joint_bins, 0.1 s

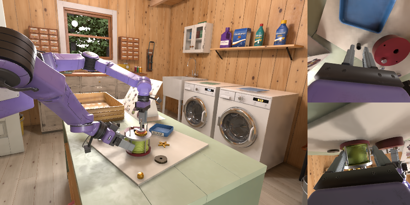R joints 100 -14 50 89 10 53 -76, 492 203 51, 66 49 -56, -60 80 0, 80. L joints 105 66 54 80 77 82 -28, 524 470 54, -1 0 -100, -26 -97 0, 27. Torso joints 684. Base. Camera 651 -466 394, -7 97 -23, 100 8 4

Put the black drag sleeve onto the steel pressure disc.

128 128 128 128 128 128 128 190 126 127 128 127 129 125 129 73 128 128 128 128
